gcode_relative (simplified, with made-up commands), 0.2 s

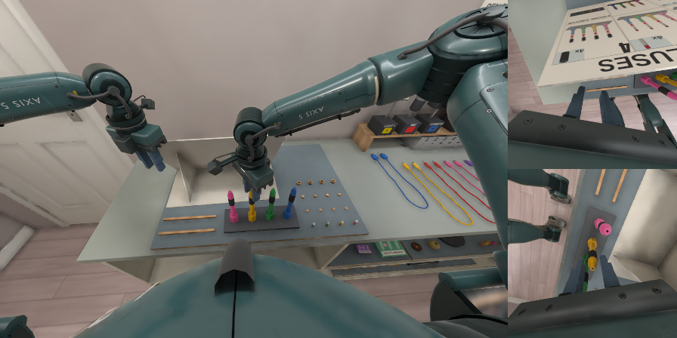R 395 -23 170, 0 0 -100, 86 51 0, 28. L 463 239 233, 1 1 -100, -36 -93 -1, 28. Base. Head -4 46. Camera 110 -6 556, 70 -5 -71, -8 -100 0

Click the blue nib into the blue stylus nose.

T1 G91 G1 X-1.9 Y-10.0 Z23.8 A0.0 B0.0 C1.1 S28.5
